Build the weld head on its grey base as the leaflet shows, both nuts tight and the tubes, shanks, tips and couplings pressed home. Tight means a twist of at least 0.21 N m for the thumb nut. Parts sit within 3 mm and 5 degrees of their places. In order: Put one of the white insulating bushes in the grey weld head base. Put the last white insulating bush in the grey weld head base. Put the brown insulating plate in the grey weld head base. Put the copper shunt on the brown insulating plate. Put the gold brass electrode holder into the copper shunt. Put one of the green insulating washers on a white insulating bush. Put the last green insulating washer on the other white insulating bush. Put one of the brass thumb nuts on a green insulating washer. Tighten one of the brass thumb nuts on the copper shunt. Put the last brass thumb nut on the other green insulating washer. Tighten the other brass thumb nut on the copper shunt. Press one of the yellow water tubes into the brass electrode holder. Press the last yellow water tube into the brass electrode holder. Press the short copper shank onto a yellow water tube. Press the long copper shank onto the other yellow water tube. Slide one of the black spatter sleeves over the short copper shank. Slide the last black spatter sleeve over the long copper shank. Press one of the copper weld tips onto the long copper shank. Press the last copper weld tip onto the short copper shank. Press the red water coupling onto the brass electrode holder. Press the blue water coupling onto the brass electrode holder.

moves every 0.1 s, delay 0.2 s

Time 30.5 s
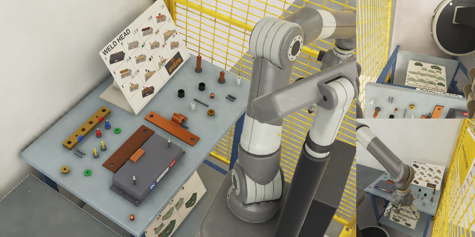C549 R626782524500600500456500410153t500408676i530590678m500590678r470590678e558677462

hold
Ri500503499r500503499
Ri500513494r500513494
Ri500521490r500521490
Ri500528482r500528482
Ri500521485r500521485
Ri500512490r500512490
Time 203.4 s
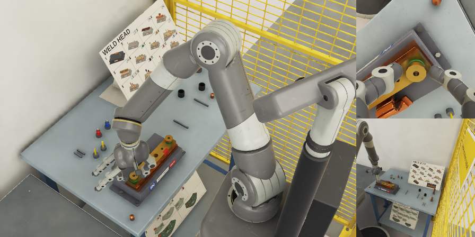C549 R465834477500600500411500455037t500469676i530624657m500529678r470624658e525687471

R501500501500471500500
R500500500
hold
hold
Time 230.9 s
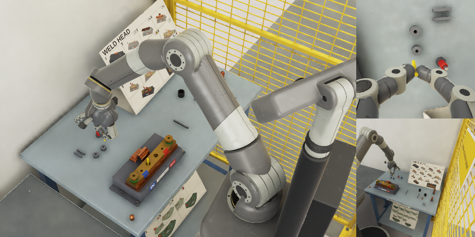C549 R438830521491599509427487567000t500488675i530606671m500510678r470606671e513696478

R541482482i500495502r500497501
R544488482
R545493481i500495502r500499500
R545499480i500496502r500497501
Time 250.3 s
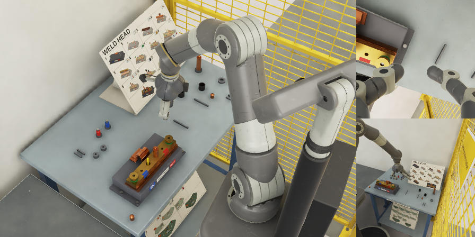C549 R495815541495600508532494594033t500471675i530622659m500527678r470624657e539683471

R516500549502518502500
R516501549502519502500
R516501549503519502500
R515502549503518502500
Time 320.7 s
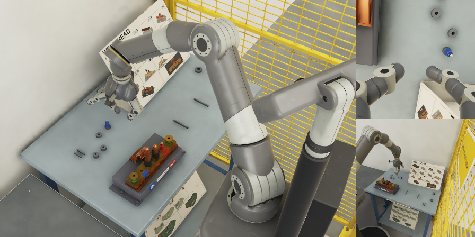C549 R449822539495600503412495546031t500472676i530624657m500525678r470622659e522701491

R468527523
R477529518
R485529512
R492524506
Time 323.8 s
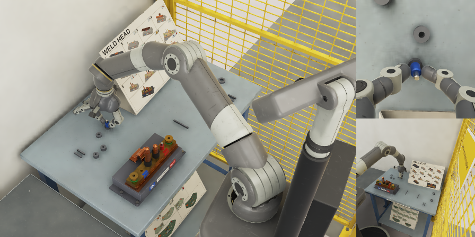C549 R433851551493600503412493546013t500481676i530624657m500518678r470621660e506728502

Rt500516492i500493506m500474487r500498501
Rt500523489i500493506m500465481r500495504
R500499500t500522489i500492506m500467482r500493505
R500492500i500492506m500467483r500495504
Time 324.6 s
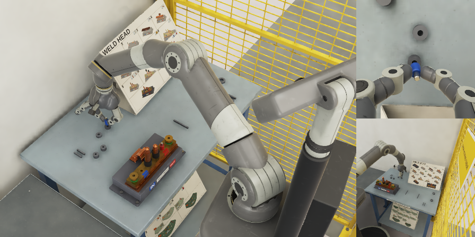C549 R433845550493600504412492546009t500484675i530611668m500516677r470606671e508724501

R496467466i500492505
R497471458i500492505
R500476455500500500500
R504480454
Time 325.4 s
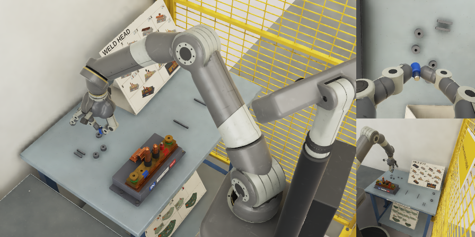C549 R435823516492600505412491546009t500484675i530598676m500516677r470607671e515697481

R530496460
R535499464499500500500e523479480
R539502468e524481481
R543505473e523483481
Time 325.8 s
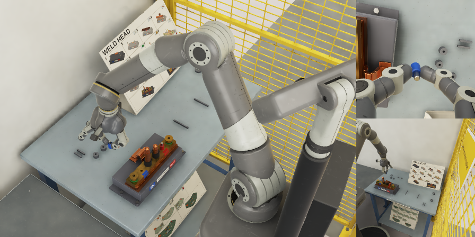C549 R448821497492600505412491546009t500484675i530598676m500516677r470607671e523687470

R543507477500499500500e521486482
R538510483
R530513488
R517515494
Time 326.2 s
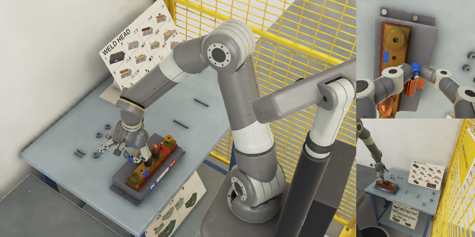C549 R468825486491599505412490546009t500484675i530598676m500516677r470607671e533680462

R506514498
R501508499
hold
hold
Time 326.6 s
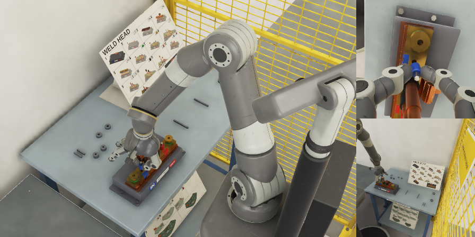C549 R471830485492600504412491546009t500484675i530598676m500516677r470607671e532681463

R500500500
hold
hold
R500500500500500499500
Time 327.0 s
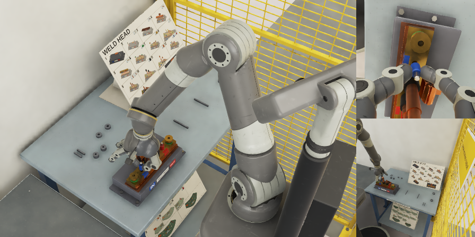C549 R471830485492600504412491546009t500484675i530598676m500516677r470607671e531681463

R500502500
R500505500
R500505500
R500504500
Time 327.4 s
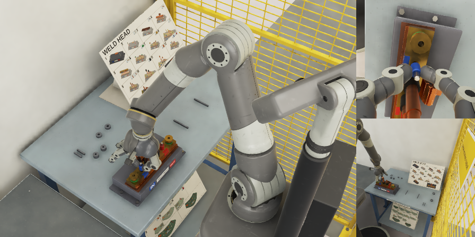C549 R471831485493600504411491546009t500484675i530598676m500516677r470607671e530682463

R500505500
R500506500
R500507500
R501508500
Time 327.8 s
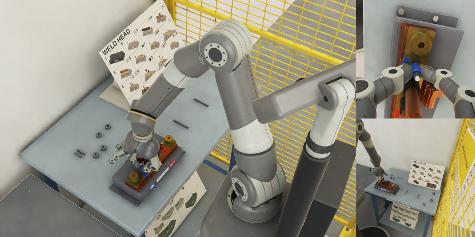C549 R471832485492600505411491546009t500484674i530598676m500516677r470607671e529682464

R501509500
R501510500
hold
hold
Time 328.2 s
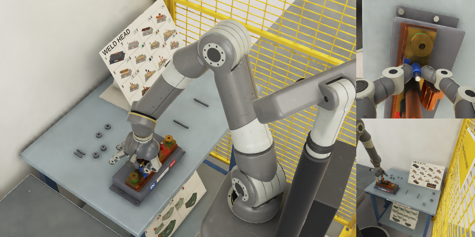C549 R471834485492600505411491546009t500484674i530598676m500516677r470607671e528683465

R500504500
R500502500
R500500500
R500498500
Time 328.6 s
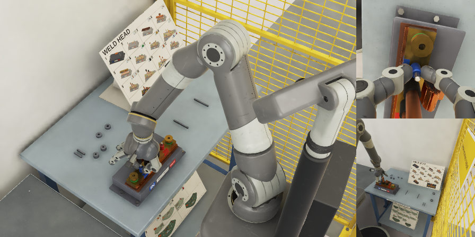C549 R471834485492600505411491546009t500484674i530598676m500516677r470607671e528683465

R501498500
R501498500
hold
hold
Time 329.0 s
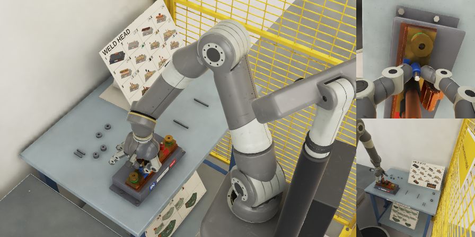C549 R471834485493600504411491546009t500484675i530598676m500516677r470607671e529683465

R500499500t500512495m500481492
Rt500501500m500498500
Rt500499500m500501500
R500499500t500498500m500502500
R500498500t500497499m500503499
R500497500t500492500i500506497m500507500r500504497
R500493500t500488500i500514491m500510500r500507495
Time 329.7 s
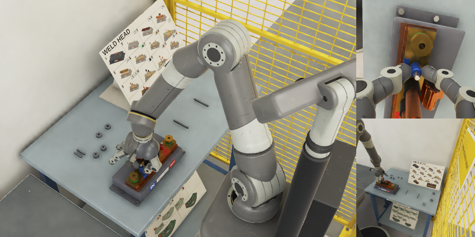C549 R471833485493600504411491546015t500481675i530598676m500519678r470607671e529682464

R500488500t500490501i500515491m500508501r500513490
R501479499i500514491
R501471500i500513490r500508493
R501463499r500505496
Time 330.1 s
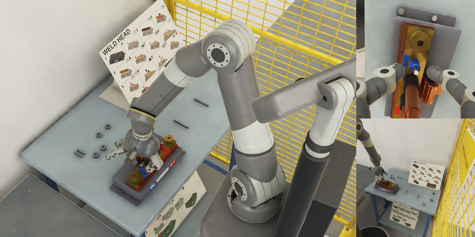C549 R471827485493600505412491546034t500471676i530613666m500528678r470615665e533680461

R503458498i500508493r500505496
R506457496499500499500r500506495
R509457493499501498500r500505496
R514460490498501497500r500505496
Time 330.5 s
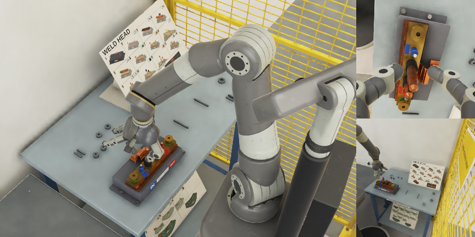C549 R473809484492600505411491546035t500470676i530620661m500528678r470620662e543674446

R519465486497500496500i500504496
R522479485497500496500r500503497
R522494485497500496500
R516505490498500496500i500504496r500503497
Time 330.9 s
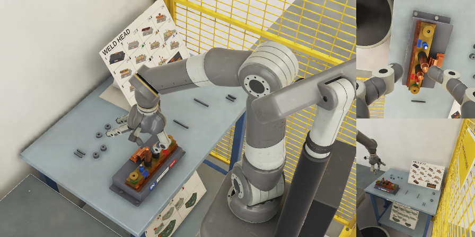C549 R481794478496600502411496546035t500470676i530622659m500528678r470623659e550672428

R508509495i500503497
R504507498499500499500
hold
hold
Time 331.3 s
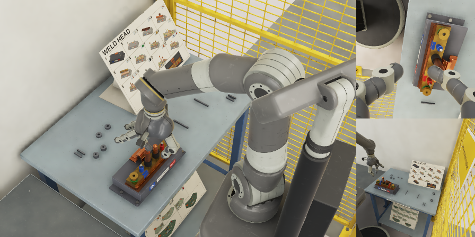C549 R485797475500600500411499546035t500470676i530621660m500528678r470622660e551672426

Ri500503497
hold
hold
Ri500503497
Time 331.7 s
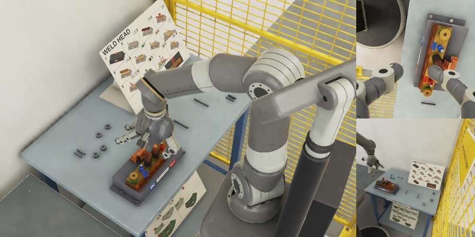C549 R485797475500600500411500546035t500470676i530620661m500528678r470622659e551672426

hold
Ri500503497
Ri500503497
Ri500506494
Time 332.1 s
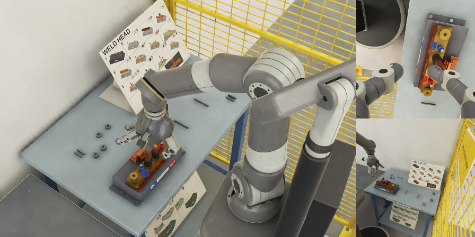C549 R485797475500600500411500546035t500470676i530618662m500528678r470622659e551672426

done
